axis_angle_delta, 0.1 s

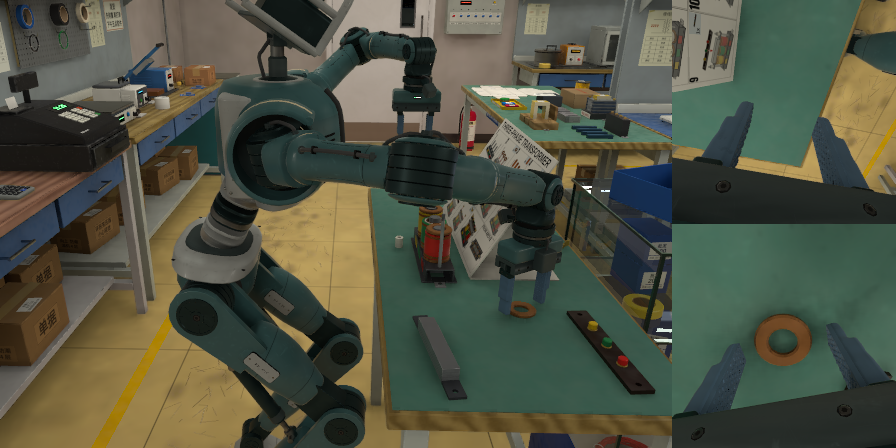R 483 -269 21, 0 0 -100, 87 49 0, 74. L 334 203 199, 0 0 -100, -100 1 0, 55. Base. Camera 158 -1161 525, -1 93 -37, 100 1 0

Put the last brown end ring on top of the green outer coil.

right position: 0.1 -0.1 -0.7; rotation: 0.12 -0.97 -0.22 0.1
left position: 0.0 0.0 0.0
